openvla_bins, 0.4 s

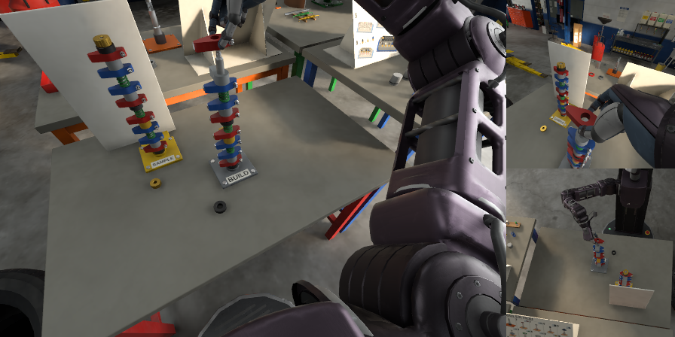R -64 -236 388, -42 74 52, -54 -67 52, 12, tips 13 22 104, 14 57 105, 6 38 53, -8 36 47, -18 36 43. Base. Head -28 52. Camera 1265, 0 -61 -79

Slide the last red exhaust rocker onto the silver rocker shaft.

129 135 139 128 126 126 0 128 128 128 128 128 128 128 128 128 128 128 128 128 128 128 128 128 128 128 128
